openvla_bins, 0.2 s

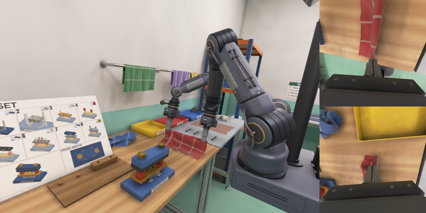R 51 131 996, -22 98 2, 55 10 83, 2. L 232 174 871, -22 98 2, 55 10 83, 2. Base. Camera 406, 9 -97 -20

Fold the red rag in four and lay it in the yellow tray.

134 134 138 123 127 132 3 133 134 138 123 127 132 2 128 128 128
